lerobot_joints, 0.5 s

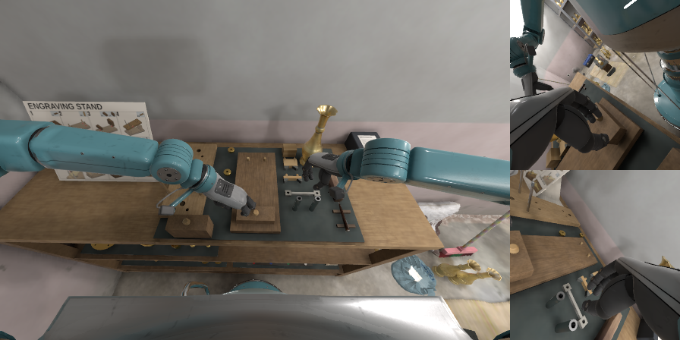R joints 74 60 -85 133 44 -64 56, 416 -175 153, 0 0 -100, 91 41 0, 20, tips 15 30 125, 24 65 126, 6 64 125. L joints 95 41 -111 125 81 -36 -22, 339 55 132, 16 -2 -99, 20 98 1, 32, tips 15 -24 124, 24 -70 125, 6 -71 125. Torso joints 350. Base. Head 0 52. Camera 129 0 579, 61 0 -79, 0 -100 0
{"right_j1.pos": 74.0, "right_j2.pos": 60.1, "right_j3.pos": -84.5, "right_j4.pos": 132.7, "right_j5.pos": 43.6, "right_j6.pos": -64.3, "right_j7.pos": 56.1, "right_grip.pos": 21, "right_thumb_x.pos": 15.2, "right_thumb_y.pos": 29.6, "right_thumb_z.pos": 124.8, "right_index_x.pos": 24.1, "right_index_y.pos": 64.8, "right_index_z.pos": 125.8, "right_middle_x.pos": 6.0, "right_middle_y.pos": 64.3, "right_middle_z.pos": 125.3, "left_j1.pos": 94.5, "left_j2.pos": 41.5, "left_j3.pos": -110.9, "left_j4.pos": 125.1, "left_j5.pos": 80.9, "left_j6.pos": -35.7, "left_j7.pos": -21.7, "left_grip.pos": 33, "left_thumb_x.pos": 14.6, "left_thumb_y.pos": -23.7, "left_thumb_z.pos": 124.3, "left_index_x.pos": 24.1, "left_index_y.pos": -70.5, "left_index_z.pos": 125.2, "left_middle_x.pos": 6.1, "left_middle_y.pos": -70.8, "left_middle_z.pos": 124.9, "t1.pos": 350.3, "forward.pos": 0.0, "left.pos": 0.0, "turn_left.pos": 0.0, "pan.pos": 0.0, "tilt.pos": 52.1}

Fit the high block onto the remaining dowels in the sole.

{"right_j1.pos": 74.0, "right_j2.pos": 60.1, "right_j3.pos": -84.6, "right_j4.pos": 132.7, "right_j5.pos": 43.5, "right_j6.pos": -64.4, "right_j7.pos": 56.1, "right_grip.pos": 21, "right_thumb_x.pos": 15.0, "right_thumb_y.pos": 29.6, "right_thumb_z.pos": 124.8, "right_index_x.pos": 23.6, "right_index_y.pos": 64.0, "right_index_z.pos": 125.8, "right_middle_x.pos": 6.0, "right_middle_y.pos": 63.7, "right_middle_z.pos": 125.3, "left_j1.pos": 100.6, "left_j2.pos": 68.0, "left_j3.pos": -115.5, "left_j4.pos": 136.5, "left_j5.pos": 87.3, "left_j6.pos": -37.7, "left_j7.pos": -33.6, "left_grip.pos": 33, "left_thumb_x.pos": 14.8, "left_thumb_y.pos": -23.6, "left_thumb_z.pos": 124.3, "left_index_x.pos": 24.1, "left_index_y.pos": -70.7, "left_index_z.pos": 125.2, "left_middle_x.pos": 6.1, "left_middle_y.pos": -70.8, "left_middle_z.pos": 124.9, "t1.pos": 350.6, "forward.pos": -0.1, "left.pos": 0.0, "turn_left.pos": 0.0, "pan.pos": -0.1, "tilt.pos": 52.1}
